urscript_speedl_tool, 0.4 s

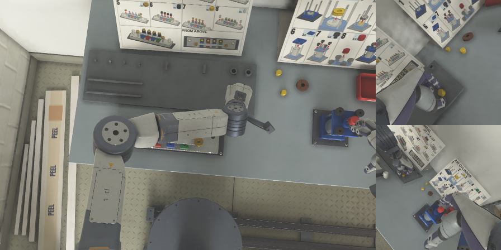R 467 845 72, 0 100 0, -22 0 98, 96, tips 15 -12 123, 21 106 124, 4 106 125, -13 107 122, -28 104 102. L 184 1053 241, 0 100 0, -34 0 -94, 14, tips 15 -26 124, 15 -68 126, 6 -43 74, -10 -40 66, -22 -39 59. Camera 1078, 1 99 16, 100 -1 0

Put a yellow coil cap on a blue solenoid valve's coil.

speedl(in_tool([0.000, 0.000, 0.000, 0.00, 0.00, 0.00]), a=5) # right
rq_move(0) # right
set_thumb([0.000, 0.000, 0.000]) # right
set_index([0.000, 0.000, 0.000]) # right
set_middle([0.000, 0.000, 0.000]) # right
set_ring([0.000, 0.000, 0.000]) # right
set_little([0.000, 0.000, 0.000]) # right
speedl(in_tool([0.000, 0.000, 0.003, 0.00, 0.00, 0.00]), a=5) # left
rq_move(255) # left
set_thumb([0.002, -0.017, -0.006]) # left
set_index([0.004, 0.020, -0.008]) # left
set_middle([0.000, 0.000, -0.003]) # left
set_ring([0.000, 0.001, -0.005]) # left
set_little([0.002, 0.000, -0.005]) # left
